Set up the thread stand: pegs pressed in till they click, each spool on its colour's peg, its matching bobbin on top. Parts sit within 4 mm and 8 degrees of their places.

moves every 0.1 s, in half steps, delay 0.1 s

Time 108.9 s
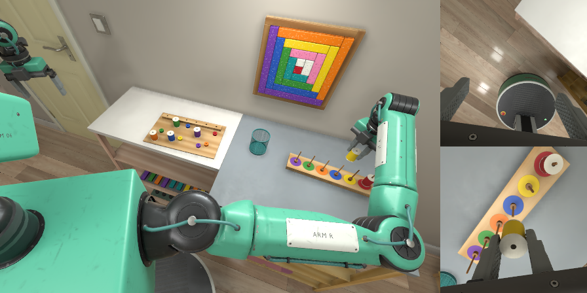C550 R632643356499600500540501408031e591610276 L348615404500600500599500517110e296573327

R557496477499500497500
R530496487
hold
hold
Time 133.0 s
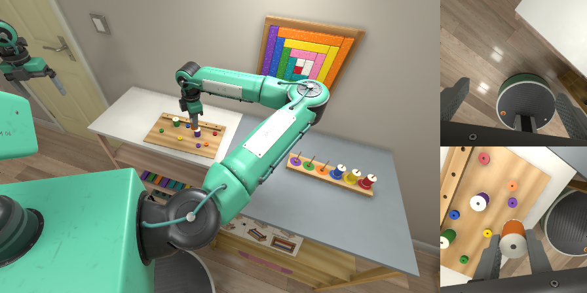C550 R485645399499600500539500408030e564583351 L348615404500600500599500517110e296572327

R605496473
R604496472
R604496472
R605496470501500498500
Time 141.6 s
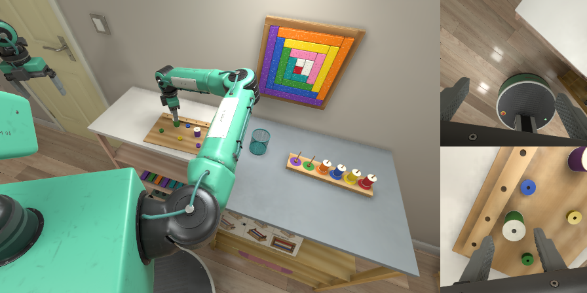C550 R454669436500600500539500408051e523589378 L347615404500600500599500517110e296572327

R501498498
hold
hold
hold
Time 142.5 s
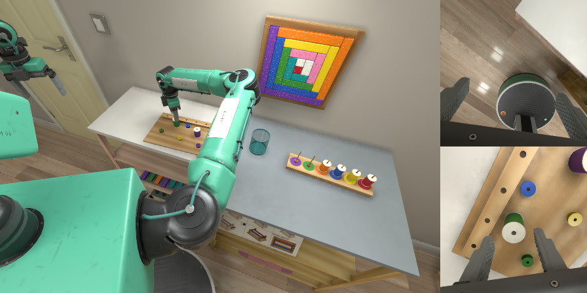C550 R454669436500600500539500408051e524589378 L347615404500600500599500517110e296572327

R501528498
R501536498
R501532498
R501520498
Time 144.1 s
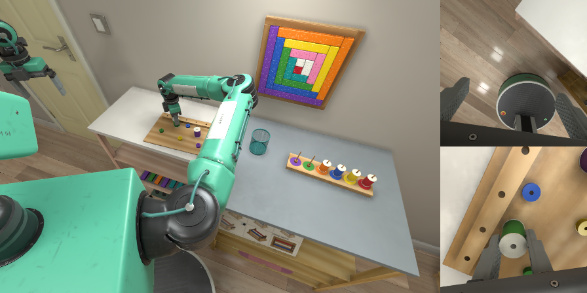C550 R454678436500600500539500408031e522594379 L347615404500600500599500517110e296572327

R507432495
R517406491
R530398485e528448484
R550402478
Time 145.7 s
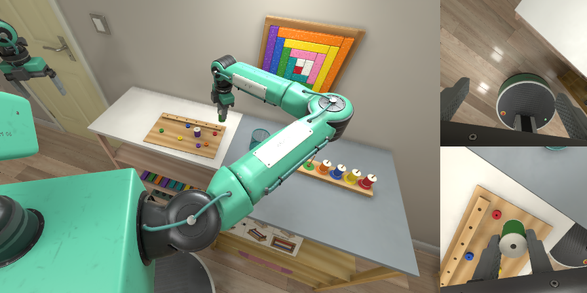C550 R516645408499600500539500408031e577586334 L348615404500600500599500517110e296572327

R603496453
R605494454
R602494455
R602494455
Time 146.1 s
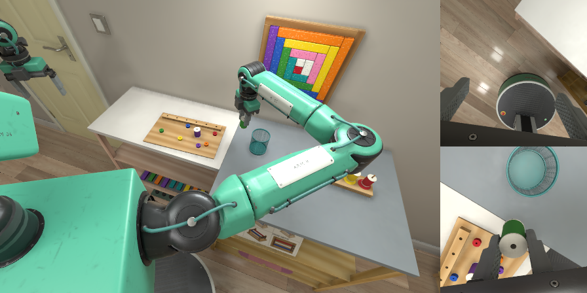C550 R536644400500600500539500408031e585592320 L348615404500600500599500517110e296572327

R603496453
R603496453
R602494455499498497500
R602496455e507534439
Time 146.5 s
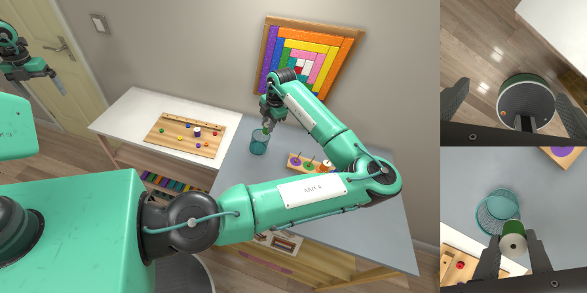C550 R558644390499600500539500408031e590600303 L348615404500600500599500517110e296572327

R602496455e505540443
R603494453e503534446
R603494453e501526454
R600496454
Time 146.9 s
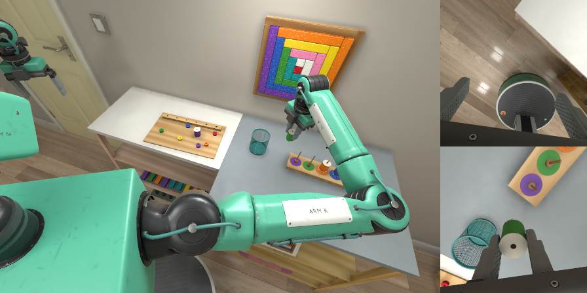C550 R581643380499600500540500408031e592608290 L348615404500600500599500517110e296572327

R596494458
R578494464
R557496473
R530496485
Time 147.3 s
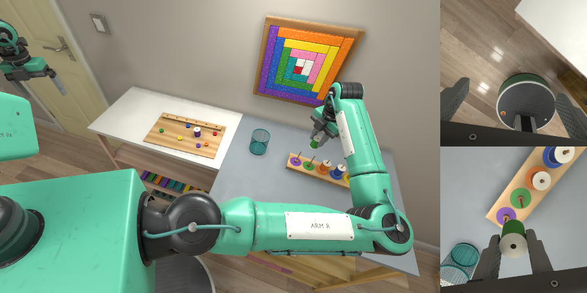C550 R601643371499600500540500408031e591612282 L348615404500600500599500517110e296572327

R508496493
hold
hold
hold
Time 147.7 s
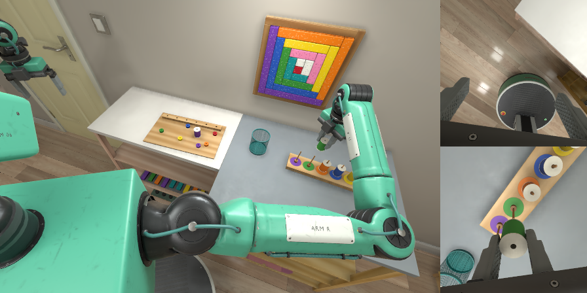C550 R605643369500600500540500408031e591612281 L348615404500600500599500517110e296572327

hold
R496496500
hold
R497496498
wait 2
R498520496e498512499
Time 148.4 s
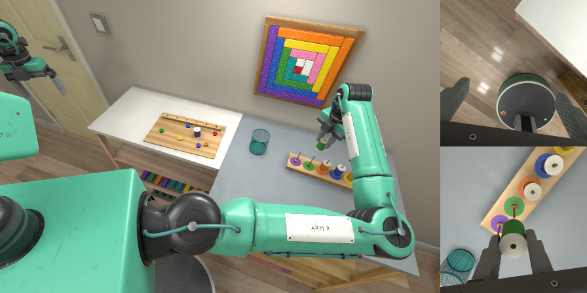C550 R604643369500600500540500408031e591612281 L348615404500600500599500517110e296572327

R496544495e498514492
R498550496
R499546495
R498534496
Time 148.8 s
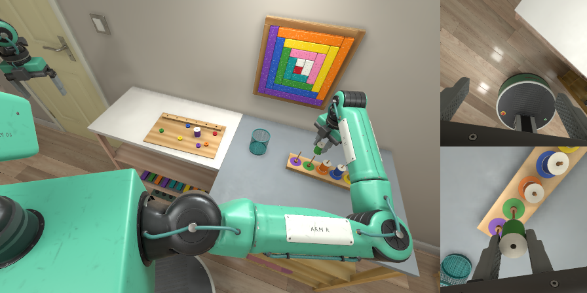C550 R604650369500600499540499408031e591614279 L348615404500600500599500517110e296572327

R498524496
R498524499
R498534499
R499550497e499506497
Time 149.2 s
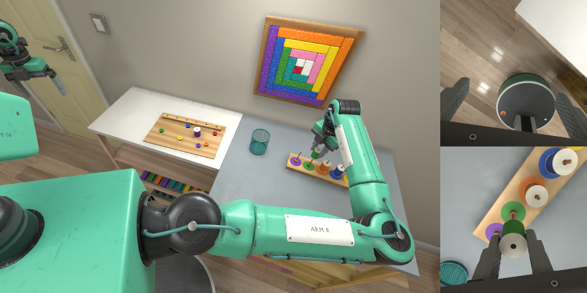C550 R604657369500600500540500408031e591614278 L348615404500600500599500517110e296572327

R499558497e499508495
R499548497
R499530497
R497514498
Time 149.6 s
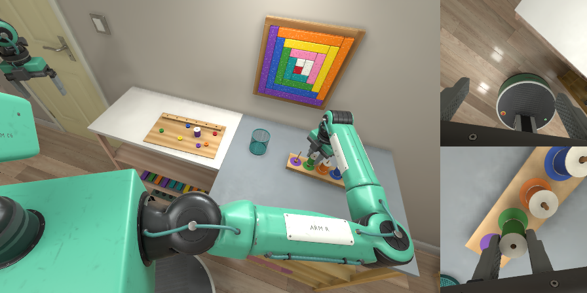C550 R604670369500600499540499408031e591615277 L348615404500600500599500517110e296573327

R497504498500500500517
hold
R499498497
hold
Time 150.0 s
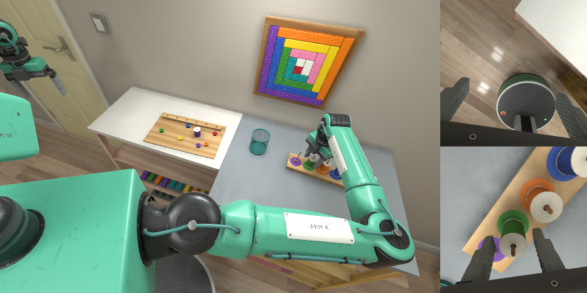C550 R604671369500600499540499408048e591614277 L348615404500600500599500517110e296573327

hold
hold
R498466499
R496436500
R475422507e500500512
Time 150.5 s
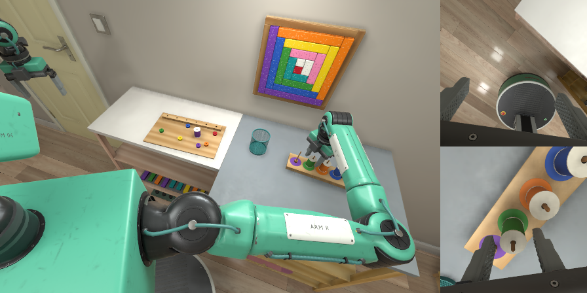C550 R604667369500600499540500408048e591614277 L348615404500600500599500517110e296573327

R453426514
R427448527
R407478534500500500503
R396494537
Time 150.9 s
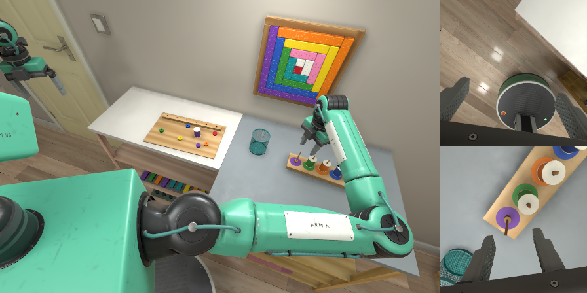C550 R592654374500600500540499408048e591613281 L348615404500600500599500517110e296572327

R396498537e501478551
R394498536
R396496537
R397498535
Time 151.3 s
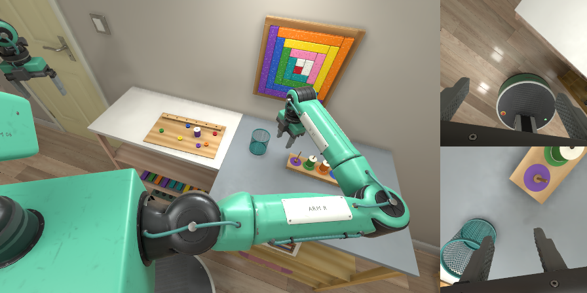C550 R570654383501600500540499408051e592607291 L348615404500600500599500517110e296572327

R396498537
R396498537
R396498537
R396498537
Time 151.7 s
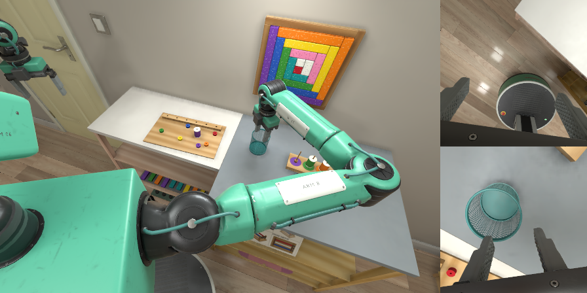C550 R548654391501600500540499408051e590599306 L348615404500600500599500517110e296572327

R396498537501500503500e466454587
R396496537e460454590
R398494538
R397498535
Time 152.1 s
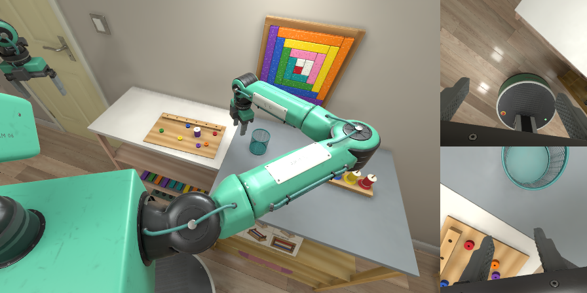C550 R526654400500600500540500408051e583590324 L348615404500600500599500517110e296573327

R396498537
R396498537
R398498538e428472586
R399500536e424474581
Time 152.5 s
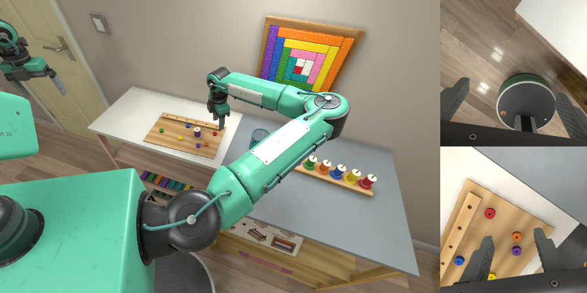C550 R504654409500600500540500408051e571584343 L348615404500600500599500517110e296572327

R401506536e421486577
R414534529e429504568
R434560522e441518554
R464566511e460526537
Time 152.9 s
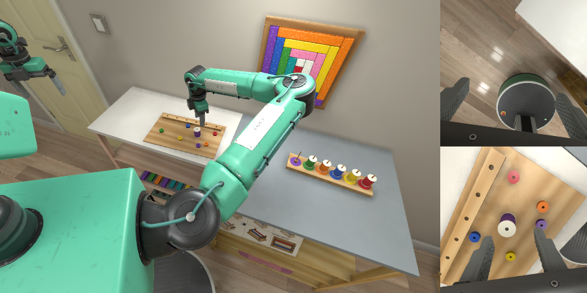C550 R485659417500600500540500408051e556581359 L347615404500600500599500517110e296572327

R486554504e479524520
R498528499
hold
hold
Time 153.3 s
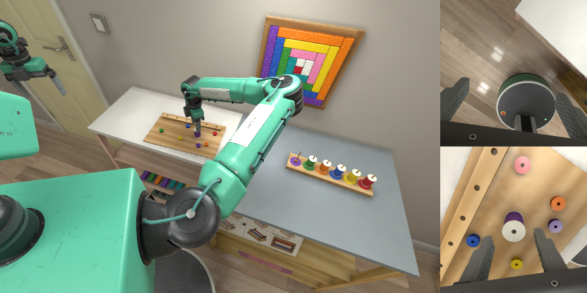C550 R481669418500600500540500408051e551585364 L348615404500600500599500517110e296572327

R501498498
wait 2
R501498498
R504498498
hold
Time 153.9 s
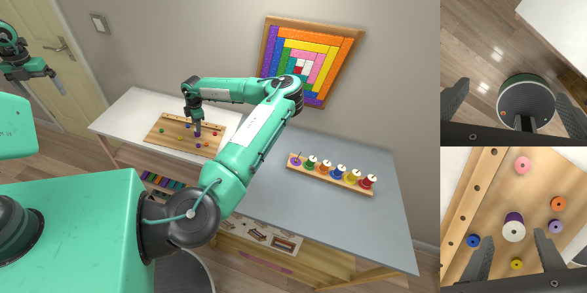C550 R481669418500600500540500408051e551585363 L347615404500600500599500517110e296572327

hold
hold
R498514499
R498530499
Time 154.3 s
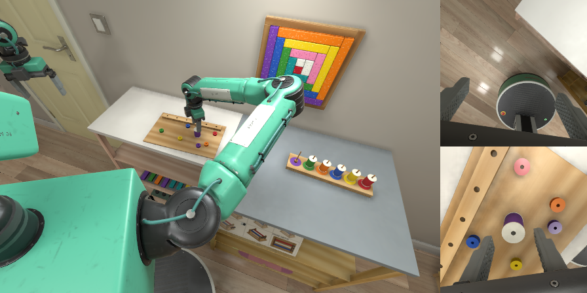C550 R482669418500600500540500408051e551585363 L348615404500600500599500517110e296572327

R498536499
R501532498
R499522497
R499510497
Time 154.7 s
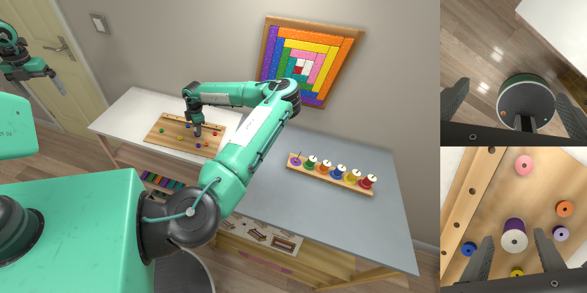C550 R482677418500600500540500408051e550589365 L347615404500600500599500517110e296572327

hold
R501500498
R501498498500500500476
hold
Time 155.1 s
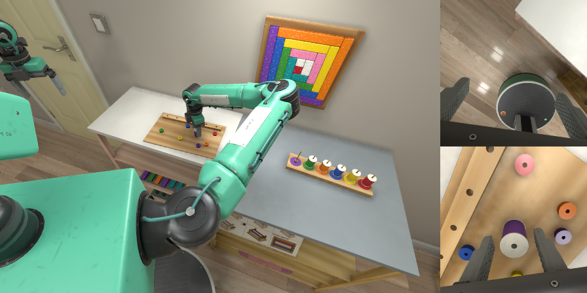C550 R482678418500600500540500408051e550589365 L347615404500600500599500517110e296572327

hold
hold
hold
R499498497500500500496
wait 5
R499498497
hold
hold
R502470497
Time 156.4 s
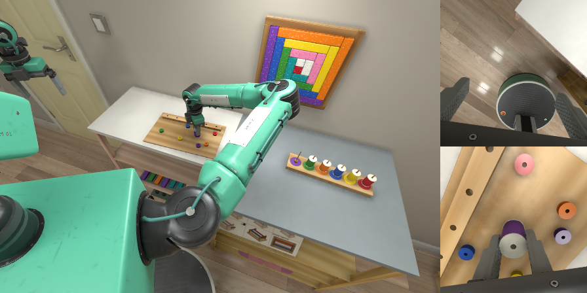C550 R481678418500600500540500408030e550589365 L347615404500600500599500517110e296572327

R505438496
R513412494e514462483
R525404489
R540406482
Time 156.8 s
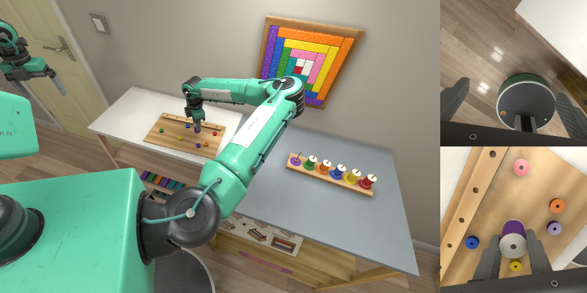C550 R483664418500600500540500408030e554582360 L348615404500600500599500517110e296572327

R558416475
R577432470
R587452465
R594472461e558510434
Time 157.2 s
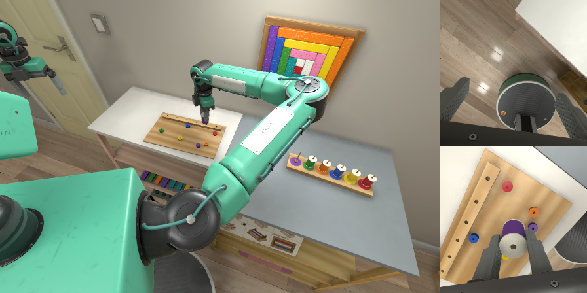C550 R495649413500600500540500408030e563580351 L347615404500600500599500517110e296572327

R598482462e556514431
R601490461e552520429
R599494460
R599496460
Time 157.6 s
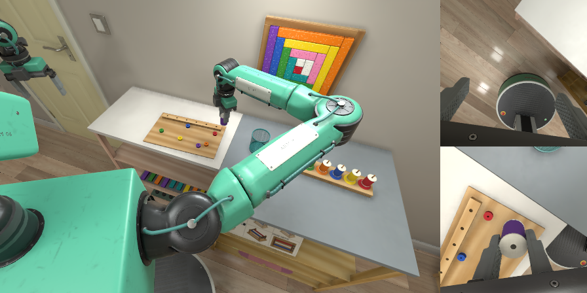C550 R515645405499600500540500408030e577583335 L348615404500600500599500517110e296572327

R598496462
R596494461
R598494462
R599494460501500498500
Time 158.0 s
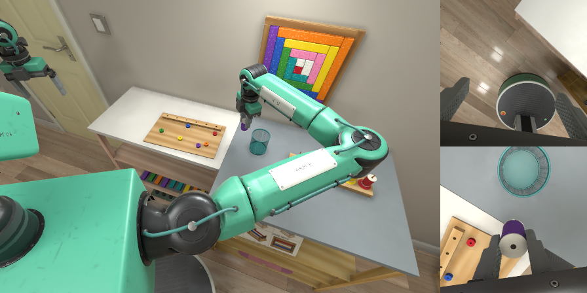C550 R537645397499600500540500408030e586592317 L348615404500600500599500517110e296572327

R599494460
R597494459
R598494462
R598496462499500497500
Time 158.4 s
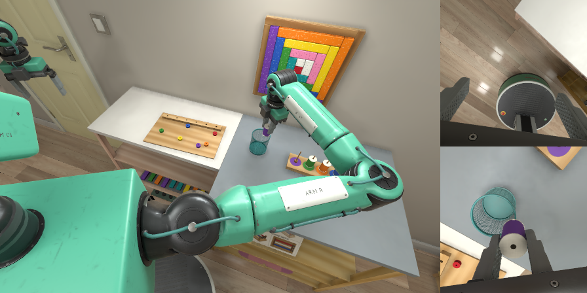C550 R558644388499600500540501408030e591601301 L348615404500600500599500517110e296572327

R596496461e503536455
R596494461
R590494464
R573494468
